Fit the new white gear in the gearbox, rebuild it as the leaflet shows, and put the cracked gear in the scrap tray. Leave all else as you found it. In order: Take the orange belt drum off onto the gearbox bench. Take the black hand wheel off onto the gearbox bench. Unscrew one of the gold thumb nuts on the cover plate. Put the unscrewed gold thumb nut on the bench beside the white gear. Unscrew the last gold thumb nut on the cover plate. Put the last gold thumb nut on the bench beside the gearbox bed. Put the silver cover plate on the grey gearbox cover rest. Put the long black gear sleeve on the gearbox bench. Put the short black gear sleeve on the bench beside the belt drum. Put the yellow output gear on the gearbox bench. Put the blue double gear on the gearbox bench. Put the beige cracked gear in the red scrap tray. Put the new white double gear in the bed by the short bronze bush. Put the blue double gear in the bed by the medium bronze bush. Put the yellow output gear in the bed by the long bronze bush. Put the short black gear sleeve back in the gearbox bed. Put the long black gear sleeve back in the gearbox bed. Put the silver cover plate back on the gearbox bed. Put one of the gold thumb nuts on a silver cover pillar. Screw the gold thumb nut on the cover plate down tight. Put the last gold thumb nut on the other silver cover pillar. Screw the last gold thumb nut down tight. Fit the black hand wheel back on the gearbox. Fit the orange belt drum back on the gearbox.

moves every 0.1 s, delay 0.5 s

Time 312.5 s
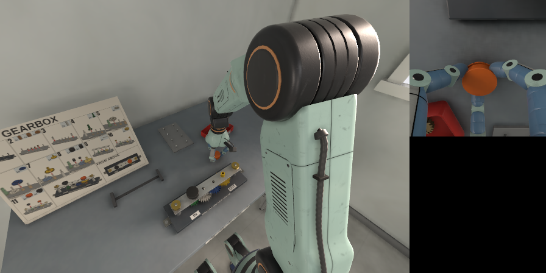C543 R510634363500600499400500492030t500478645i522512645m480512645e523517298

R504482460493500495500
R504488464493500496500
R503498473495500497500i486492494m513496495
R502505482496500498500
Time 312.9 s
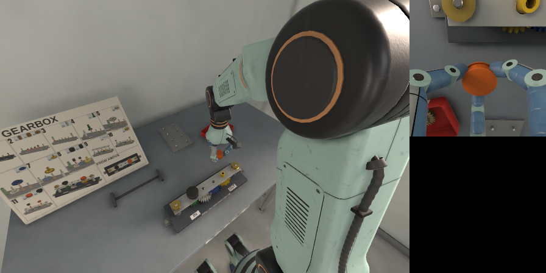C543 R511620351505600494400504492030t500478645i522512645m480512645e526512285

R501509491
R500511497
R500507500
hold
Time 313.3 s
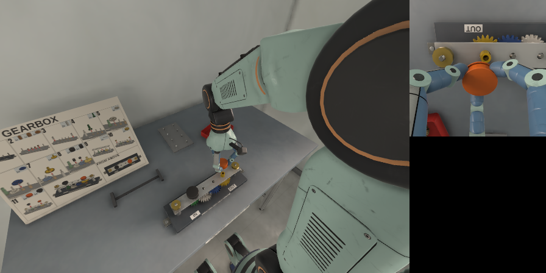C543 R513613334511598485401509491030t500478645i522512645m480510645e529508273

R500500500
hold
R500501500
R500503500
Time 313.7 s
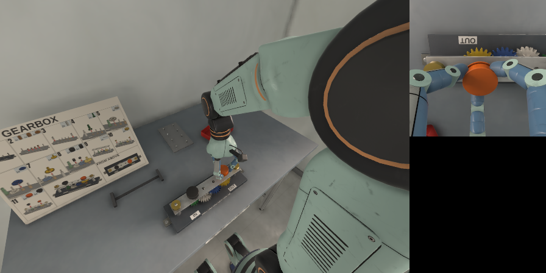C543 R513617331512598483401510491030t500479645i522512645m481511645e529508272

R500504501
R499505501t500509496i485491493m513497495
R500504501
R500503500
R501502498
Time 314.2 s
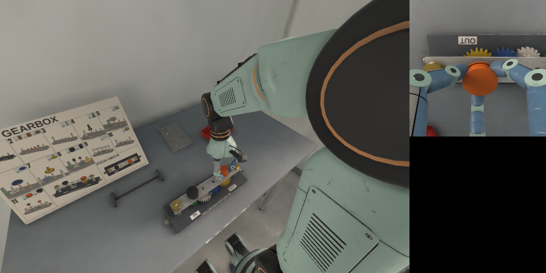C543 R513617331512598483401510491030t500479645i522512645m481511645e529508273

R502501497500501501500
R502502497
R502502497503500503500
R501501498509500506500
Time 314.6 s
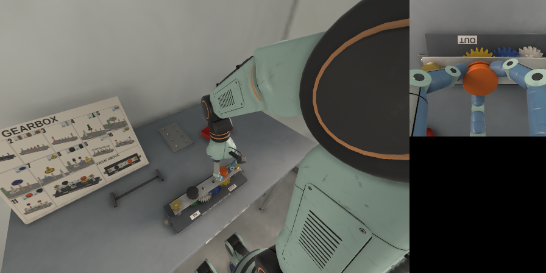C543 R513619331512598483401510491030t500479645i523512645m481511645e529509274

R501501498511500508500
R501501499510500507500
R500502500507500505500
R500503500
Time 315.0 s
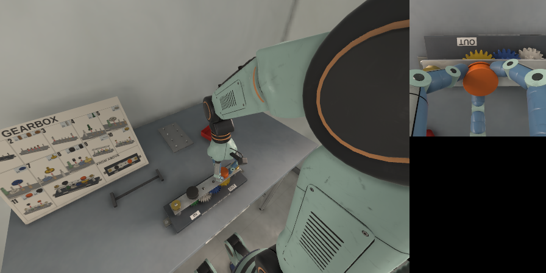C543 R513620330510598483401509492030t500479645i522512645m481512645e529508273

R500503500
hold
Rt501508497i484492492
hold
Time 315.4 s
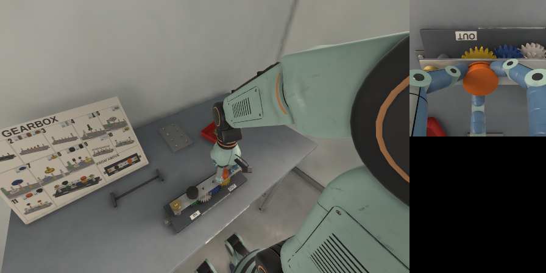C543 R513620330500600498400500492030t500479645i523512646m481512645e532507264

hold
hold
hold
Rt500504498i490495496m507498498
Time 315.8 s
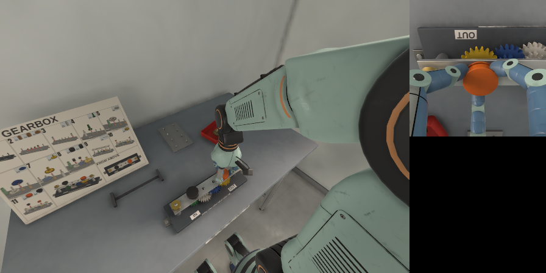C543 R513621330499600499400499492030t500479645i523512645m481512645e532507263

Rt500501500i499499500m501500500
Rt500498500i502501500m498501500
Rt500496500i503502500m497502500
Rt500490500i507504500m493505500
Rt500489501i507505501m492505501
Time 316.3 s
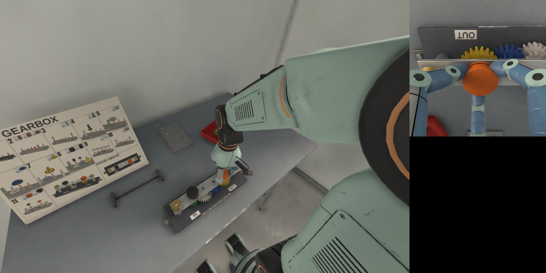C543 R513621330499600499400499492030t500479645i523512645m481512645e532507263

Rt500490501
Rt500493501i504503501m496502501
Rt500495501
Rt500496501i503502501
